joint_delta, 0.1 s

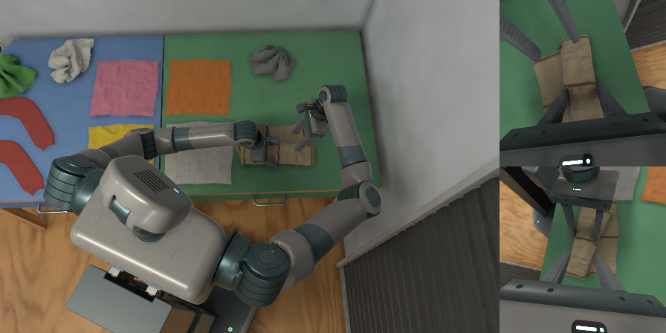R joints 53 27 -57 77 76 -99 -78, 605 -157 931, -29 23 -93, 85 50 -14, 60. L joints 33 10 -62 94 30 -76 -5, 553 -94 843, 25 -34 -91, -92 -38 -10, 69. Torso joints 876. Base. Camera -28 -256 2357, 31 14 -94, 43 -91 1

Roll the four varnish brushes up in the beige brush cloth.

L500500500501500499501497 B500500500
